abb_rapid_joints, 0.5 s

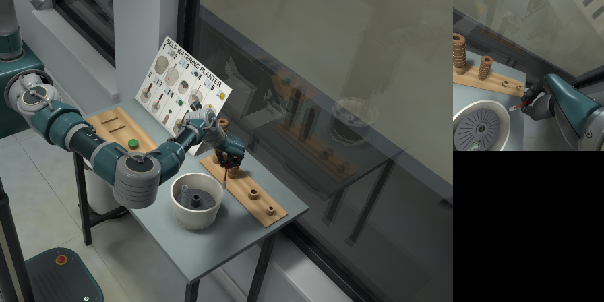R joints 108 83 -118 112 55 -57 62, 514 -387 261, 1 0 -100, 94 -33 1, 4, tips 15 35 125, 24 53 126, 6 56 126, -10 40 63, -21 40 57. Torso joints 784. Base. Camera -267 -1147 1313, 52 52 -68, 77 -62 12
MoveAbsJ [107.8,82.5,-117.9,112.5,55.0,-57.3,61.9], vmax, fine, tool0;
g_MoveTo 4.3;
Set_thumb [15.4,35.4,124.9];
Set_index [23.9,53.0,125.9];
Set_middle [6.3,56.4,125.7];
Set_ring [-9.8,40.1,62.8];
Set_little [-20.9,39.9,56.9];
Set_torso [784.3];
Set_base [0.0,0.0,0.0];

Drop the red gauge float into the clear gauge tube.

MoveAbsJ [109.4,92.3,-112.3,135.6,51.9,-75.4,73.3], vmax, fine, tool0;
g_MoveTo 0.0;
Set_thumb [15.9,39.1,124.0];
Set_index [24.1,50.7,125.1];
Set_middle [6.2,54.7,124.9];
Set_ring [-9.9,40.1,62.6];
Set_little [-20.5,39.9,56.9];
Set_base [0.0,-0.1,0.0];
